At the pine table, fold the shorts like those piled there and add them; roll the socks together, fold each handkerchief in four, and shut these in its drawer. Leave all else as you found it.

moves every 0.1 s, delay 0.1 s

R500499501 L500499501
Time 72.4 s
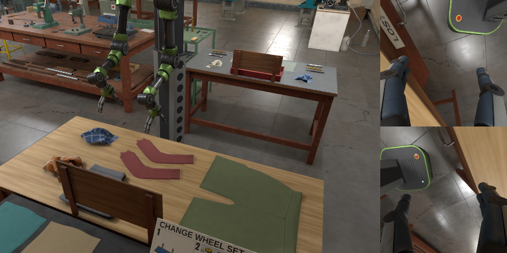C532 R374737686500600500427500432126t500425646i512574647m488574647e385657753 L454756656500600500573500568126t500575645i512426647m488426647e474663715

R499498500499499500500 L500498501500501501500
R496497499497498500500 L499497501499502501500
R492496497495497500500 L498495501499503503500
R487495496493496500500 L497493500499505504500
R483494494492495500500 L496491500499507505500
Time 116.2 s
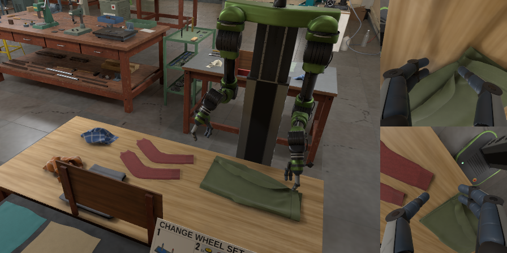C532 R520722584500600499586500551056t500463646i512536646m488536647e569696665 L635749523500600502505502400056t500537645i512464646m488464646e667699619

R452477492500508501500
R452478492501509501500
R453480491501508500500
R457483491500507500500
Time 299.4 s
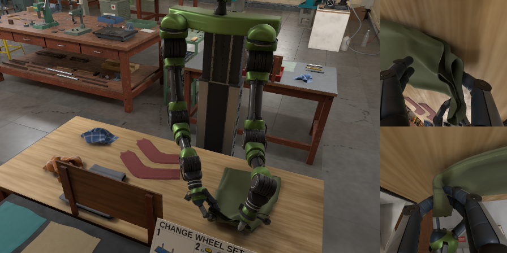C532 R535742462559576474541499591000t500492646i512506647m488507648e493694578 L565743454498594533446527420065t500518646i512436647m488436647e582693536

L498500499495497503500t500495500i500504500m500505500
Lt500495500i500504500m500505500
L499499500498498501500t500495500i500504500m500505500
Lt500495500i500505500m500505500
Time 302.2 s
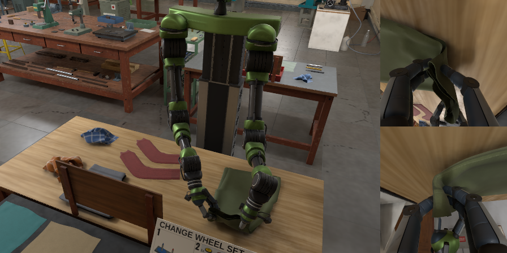C532 R535742462559576474541499591000t500492646i512506647m488507648e493694578 L564743453494596528448522417010t500502646i512474647m488475647e583695538

Li500505500m500505500
Li500505500m500505500
Li500505500m500505500
Li500505500m500505500
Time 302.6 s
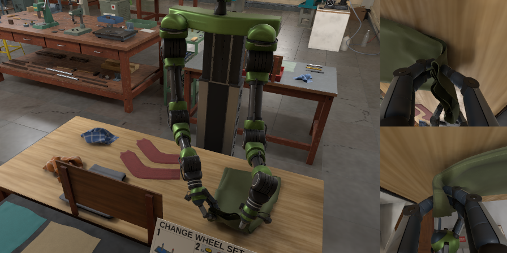C532 R535742462559576474541499591000t500492646i512506647m488507648e493694578 L564743453494596528448522417005t500502646i512479647m488480647e583695538

Li500506500m500506500
Li500506500m500506500
Li500506499m500506499
Lt500498499i500506499m500507499
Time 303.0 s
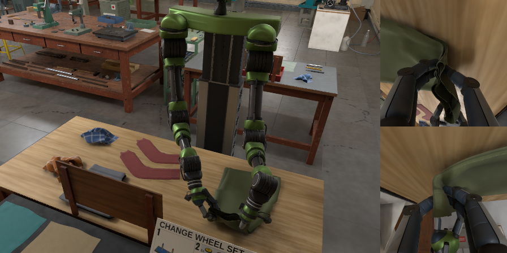C532 R535742462559576474541499591000t500492646i512506647m488507648e493694578 L564743453494596528448522417002t500504647i512485647m488485647e583695538

Li500506499m500507499
Li500506500
Li500506500m500507499
Li500507500m500508499
Li500508499m500508499
Li500509498m500504498
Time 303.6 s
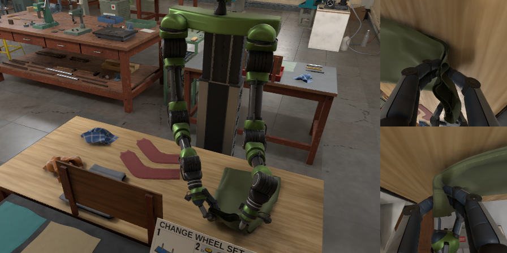C532 R535742462559576474541499591000t500492646i512506647m488507648e493694578 L564743453494596528448522417001t500506647i512488648m488488648e583695538

Li500510498m500503498
Lt500486493i500511495m500511495
Lt500476486i500518490m500520491
Lt500467478i500526485m500527486
hold
Lm500526487
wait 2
R499496504 L502498500499499501500
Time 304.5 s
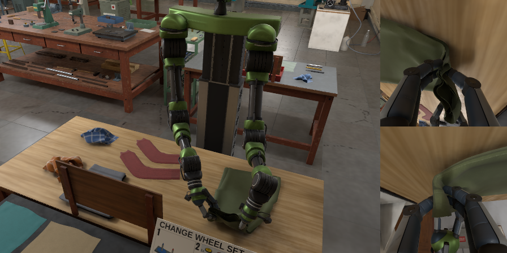C532 R535742462559576474541499591000t500492646i512506647m488507648e493694578 L564743453494596529448522417000t500505647i512491648m488490647e583695538

R498494506 L504496498497498502500
R499489510 L508494497495496503500
R500486512 L510490498494495503500
R502481516 L510484503493495503500
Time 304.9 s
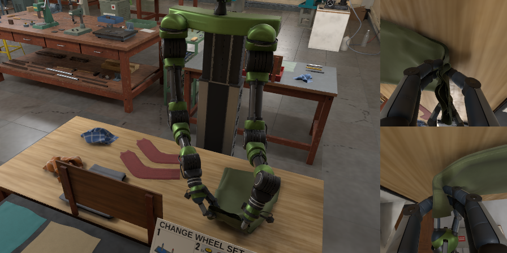C532 R535739465559576474541499591000t500492646i512506647m488507648e493695580 L566742452490597524451516414000t500505647i512491648m488490647e584696540

R503477517 L510478509493496503500
R504473520 L511473515493496503500
R505470521 L511470520494497503500
R506469522 L511468522495497502500
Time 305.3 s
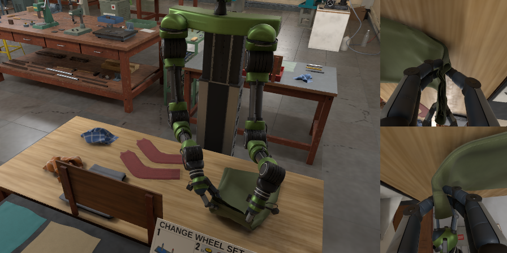C532 R538731470559576474541499591000t500491646i512506647m488507648e493698585 L569733456485598515455507411000t500505647i512491648m488490647e586700547

R507469522 L511468524496498502500
R507470523 L511468525496498502500
R507471524 L511469525496498502500
R507471526 L511469526496498501500
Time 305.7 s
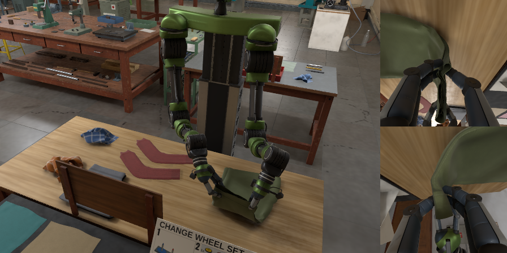C532 R541720478559576474541499591000t500491646i512506647m488507648e494700589 L573722463482598510457501410000t500505647i512491648m488490647e588703553

R507471527 L511470527
R507472527 L511470527
R508473527 L511471528
R508475528 L511472528
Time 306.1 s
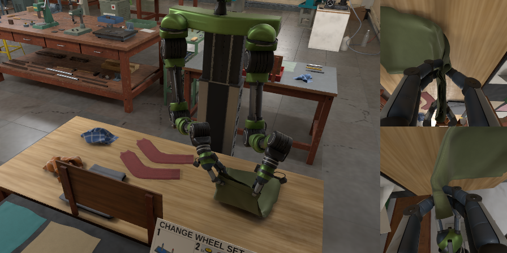C532 R544711486559576474541499591000t500491646i512506647m488507648e495702593 L577712472481598507458498409000t500505647i512491648m488490647e589704558

R508476529 L511473529500500500500
R508476530 L512474530
R508477531 L512476532
R509480532 L512478533
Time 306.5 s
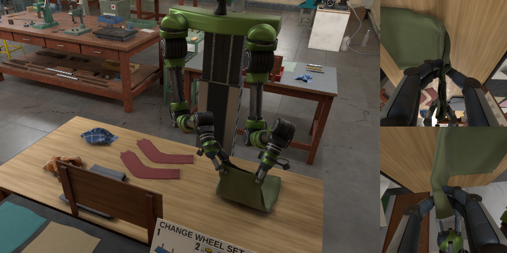C532 R548703496559576474541499591000t500491646i512506647m488507648e496703597 L580704482481598506458498409000t500505647i512491648m488490647e590705560

R509482532 L513480534
R509484532 L512483533
R509486530 L512485531
R507489527 L510488527
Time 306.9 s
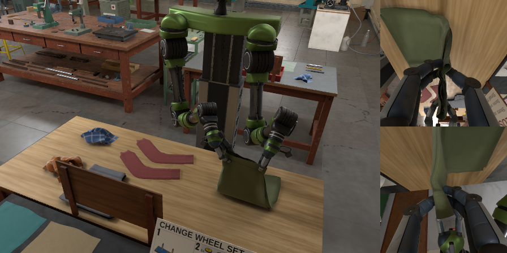C532 R552698507559576474541499591000t500491646i512506647m488507648e497704602 L585698493481598506458498409000t500505647i512491648m488490647e591706564

R506491523 L509490523
R504494518 L507493518
R502495513 L506495514
R500497508
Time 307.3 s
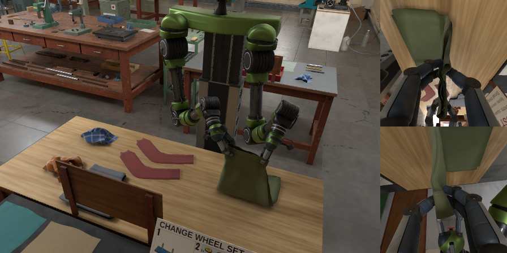C532 R555695513560576474541499591000t500491646i512506647m488507648e497705604 L587695500481598507458498409000t500505647i512491648m488490647e592707566

R499498504
L501499502
hold
hold
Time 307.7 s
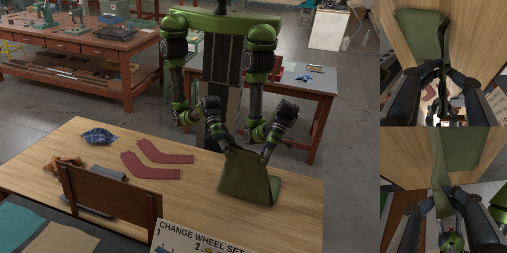C532 R555695514560576474541499591000t500491646i512506647m488507648e497705604 L588695501481598507458498409000t500505647i512491648m488490647e592707567

hold
hold
hold
hold
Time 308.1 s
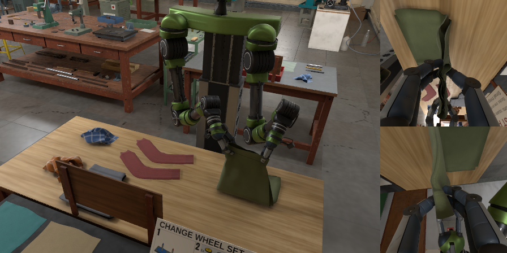C532 R555695514560576474541499591000t500491646i512506647m488507648e497705604 L588695501481598507458498409000t500505647i512491648m488490647e592707567

hold
hold
hold
hold
hold
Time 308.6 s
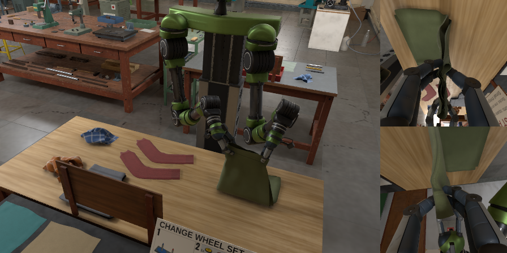C532 R555695514560576474541499591000t500491646i512506647m488507648e497705604 L588695501481598507458498409000t500505647i512491648m488490647e592707567

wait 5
L500499500
R497499500 L500499499 B499500500
R497499498 L500499498 B497500500
R497499497 L500499497 B496499500
R497499496 L500498496 B495499500
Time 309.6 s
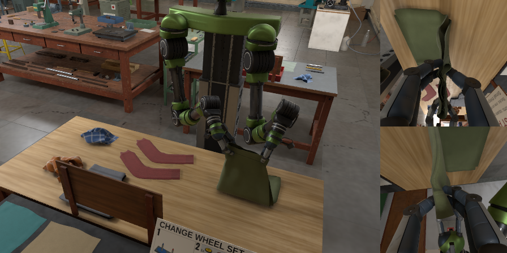C532 R555695514560576475541499591000t500491646i512506647m488507648e497705605 L588695501481598507458498409000t500505647i512491648m488490647e592707567

R496499495 L499498495 B495499500
R496499494 L499499493 B494499500
R496499492 L499499492 B493499500
R496499492 L499499491 B492499500
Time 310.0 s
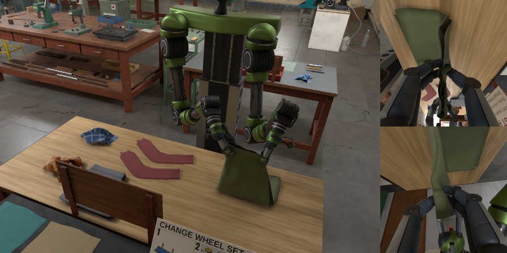C532 R555695514560576474541499591000t500491646i512506647m488507648e498705606 L588695501481598507458499409000t500505647i512491648m488490647e593706568

R496499491 L499499491 B491498500
R496499490 L498499490 B490498501
R495499489 L498498489 B490498501
R495499488 L498499487 B489498500
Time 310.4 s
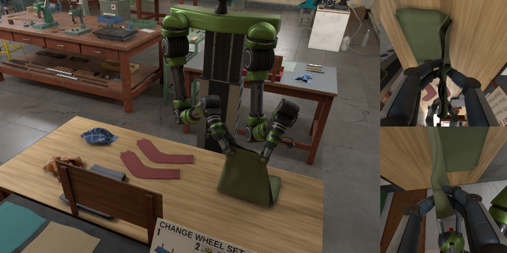C532 R555695515560576475540499591000t500491646i512506647m488507648e499704608 L588695502481598507458499409000t500505647i512491648m488490647e594705570

R495499487 L498499486 B488498500
R495499486 L498499485 B488498500
R495498486 L498499485 B487498500
R494499484 L497499484 B486498500
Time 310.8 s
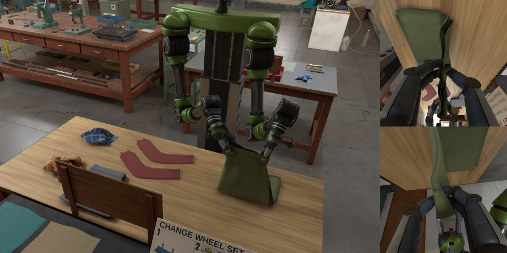C532 R556695515560576475540499591000t500491646i512506647m488507648e501702610 L588695502481598507458499409000t500505647i512491648m488490647e595704571

R494499484 L497499484 B486498500
R494499483 L497498483 B486497501
R494499483 L497499482 B485497501
R493499482 L496498481 B484497500
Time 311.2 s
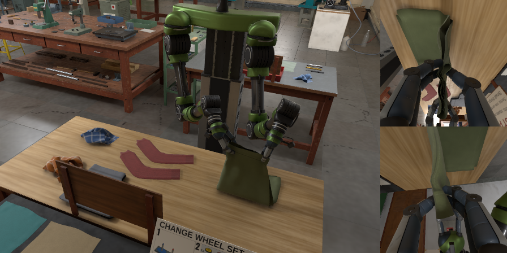C532 R556695515560576475540499592000t500491646i512506647m488507648e503701612 L588695502481598507458499409000t500505647i512491648m488490647e596703574

R494498482 L496498481 B484498500
R494499482 L497499481 B484498500
R494499481 L497499481 B484497500
R494499480 L497499481 B483497500
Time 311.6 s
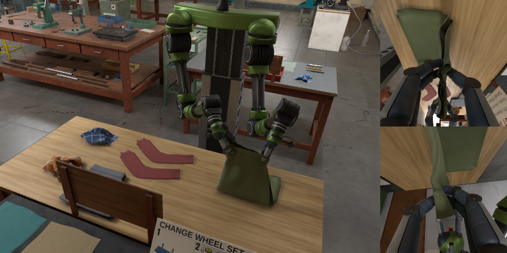C532 R556695515560576475540499592000t500491646i512506647m488507648e505699614 L589695503481598507458499409000t500505647i512491648m488490647e598701576

R493499480 L496498480 B483497501
R493498481 L496498480 B483497501
R494499481 L497499480 B484497500
R493499480 L497499480 B484497500
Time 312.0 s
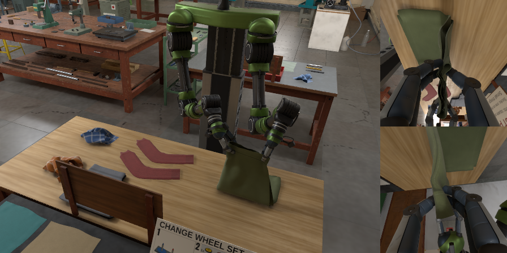C532 R556695516560576475540499592000t500491646i512506647m488507648e506696617 L589695503481598507458499409000t500505647i512491648m488490647e599698579

R493500480 L496499480 B483497500
R493499480 L496499480 B483497501
R494498481 L496498481 B484497501
R494498481 L497498481 B484497500
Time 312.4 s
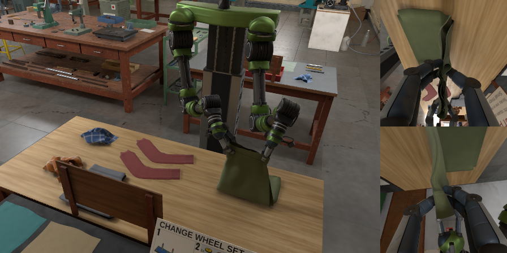C532 R557695516560576475540499592000t500491646i512506647m488507648e508693619 L589695503481598507458499409000t500505647i512491648m488490647e600696582

R493499481 L497499481 B484498500
R494499482 L497499481 B484498500
R494499482 L497499482 B485497500
R494499483 L497498483 B485497500
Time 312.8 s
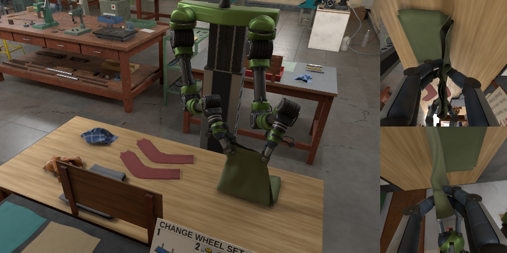C532 R557695516560576475540499592000t500491646i512506647m488507648e509690622 L589695503481598507458499409000t500505647i512491648m488490647e601693584

R493498483 L496498483 B486498501
R494499484 L497498483 B486498501
R495498484 L498499484 B487498500
R495499486 L498499485 B488498500
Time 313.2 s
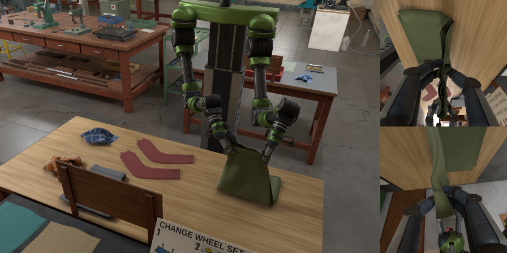C532 R557695516560576475540499592000t500491646i512506647m488507648e511687623 L589695503481598507458499409000t500505647i512491648m488490647e602690586

R494498487 L497498486 B488498500
R494499487 L497498487 B489498500
R495499488 L498498488 B490498500
R495499489 L499498488 B490498501
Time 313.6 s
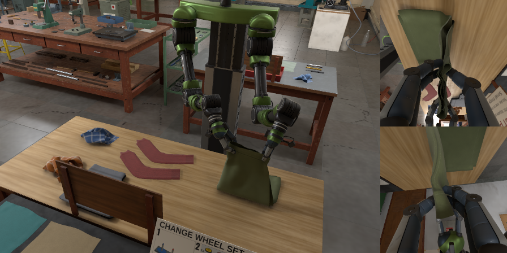C532 R557695516560576475540499592000t500491646i512506647m488507648e511684625 L589695503481598507458499409000t500505647i512491648m488490647e603688588

R495499490 L499499489 B491498500
R495498491 L499499491 B492499500
R495498492 L498498492 B493499500
R496499493 L499499492 B493499500
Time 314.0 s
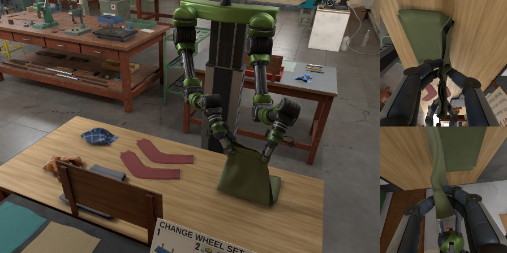C532 R557695516560576475540499592000t500491646i512506647m488507648e512681626 L589695503481598507459499409000t500505647i512491648m488490647e603686589

R496499494 L499499494 B494499500
R496499495 L499498495 B496499500
R496498496 L500498497 B497499500
R496499497 L500499497 B497500500
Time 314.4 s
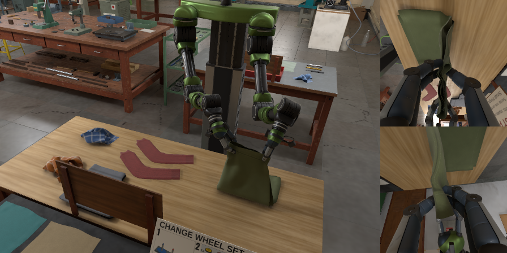C532 R557695516560576475540499592000t500491646i512506647m488507648e512680626 L589695503481598507459499409000t500505647i512491648m488490647e603685590

L500499498
hold
R498499501
hold
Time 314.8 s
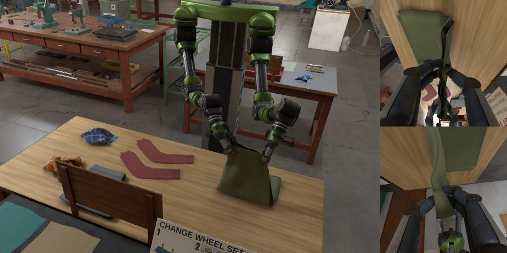C532 R557695516560576475540499592000t500491646i512506647m488507648e513679627 L590695503481598507459498409000t500505647i512491648m488490647e604684590

hold
hold
R499499502 L500499502
hold
R499500503 L500500503
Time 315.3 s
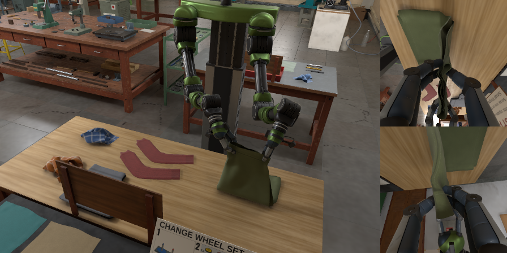C532 R557695516560576475540499592000t500491646i512506647m488507648e513679627 L589695503481598507459498409000t500505647i512491648m488490647e604684590

R499501505499500500500 L500501505499500500500
R499503508498500501500 L501502508498500501500
R500505510497499501500 L501504510497499501500
R500507513496499501500 L502507513496499501500
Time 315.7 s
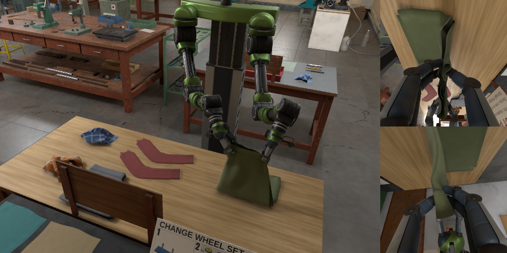C532 R557696517559576474540501592000t500491646i512506647m488507648e513681629 L590697505480598505459497409000t500505647i512491648m488490647e604687593

R500509515496499501500 L502509516496499501500
R500511518495499502500 L503511519495499502500
R501513520494499502500 L503513521494499502500
R502515522493499502500 L504515523493499502500
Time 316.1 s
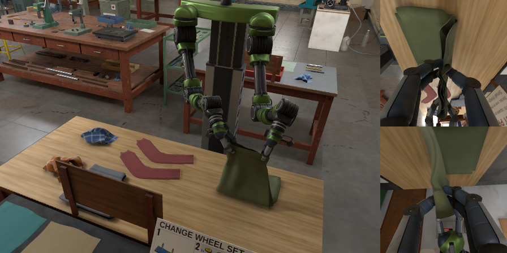C532 R558700523558576470538507592000t500491646i512506647m488507648e512687635 L590700510478598499460490409000t500505647i512491648m488490647e604693601

R502516524493499502500 L504516525493499502500
R502517524493499502500 L504517526493499502500
R501517524493499502500 L504517526493499502500
R501518524493499502500 L504518525493499502500
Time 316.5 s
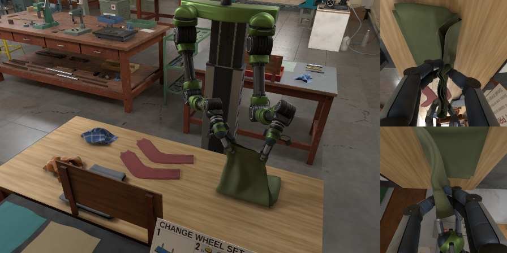C532 R559706530556575465537516592000t500491646i512506647m488507648e511695645 L592706518476597491462482410000t500505647i512491648m488490647e605700613

R502518524492499502500 L504518525493499503500
R502518524492499503500 L504519525493499503500
R502518523492499502500 L504519525493498502500
R501519523493499502500 L503519525493498502500
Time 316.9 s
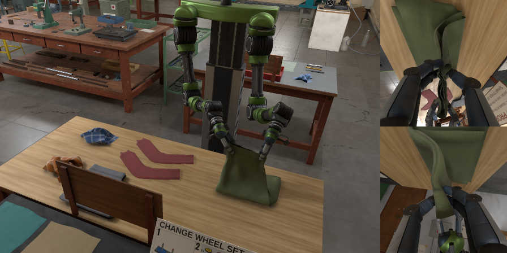C532 R560713538554573459535525590000t500491646i512506647m488507648e510700656 L593713526472595483464473411000t500505647i512491647m488490647e604706628

R501519523493498502500 L503519524493499502500
R501519523493498502500 L503519524493499502500
R501519522494499502500 L504520524493499502500
R501520522494499502500 L504520524494499501500
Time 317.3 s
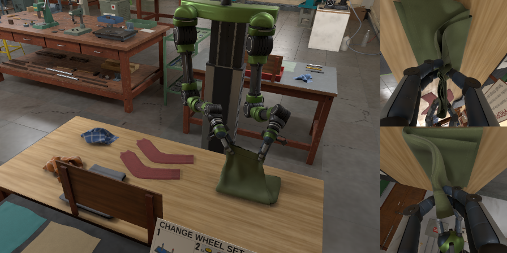C532 R561720545553571454533533589000t500491646i512506647m488507648e508704665 L594720534470592475466465413000t500505647i512491647m488491647e603709642

R501520522494499501500 L504520524494499501500
R501521522494499501500 L503520523494498501500
R501521522494499501500 L503521523494498502500
R501520522494499502500 L503521523494499502500
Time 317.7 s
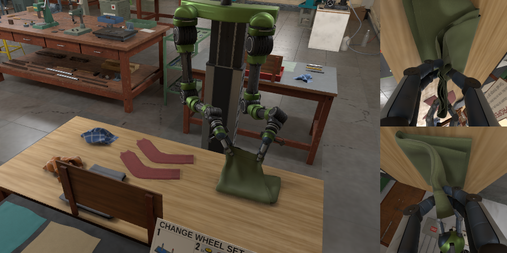C532 R562727552552569450531539587000t500491646i512506647m488507648e505707674 L595727542469589468468458415000t500505647i512491647m488491647e600710655

R501520521493499502500 L504521523494499502500
R501521521493499502500 L503521522493499501500
R501522521494499502500 L503522522493499501500
R500521520494499501500 L503521521494499501500
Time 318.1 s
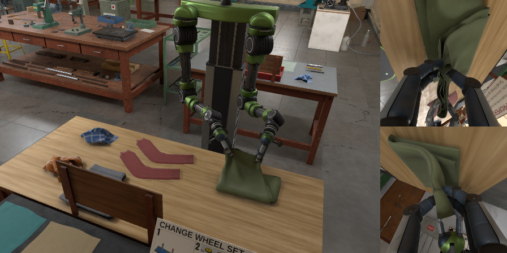C532 R563734559551566445529547584000t500491646i512506647m488507648e503709682 L596734549467586461470451418000t500505647i512491647m488491647e597709667

R500520519494499501500 L503521521494499502500
R501519518495499501500 L503519518495499502500
R501517517496499501500 L503517517495499501500
R500515514496499501500 L502514514496499501500
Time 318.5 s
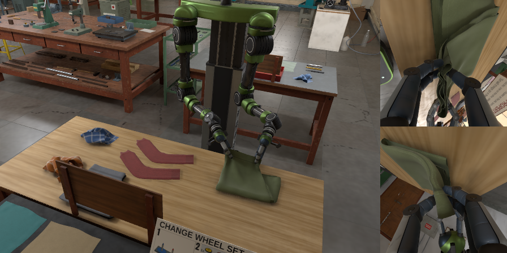C532 R564741564551564442527552581000t500491646i512506647m488507648e501709687 L597741555466583456472446421000t500505647i512491647m488491647e593707675

R500513512 L502512512497499500500
R499510510497500501500 L502509509497499500500
R499507508 L502507507
R499504505 L501505505
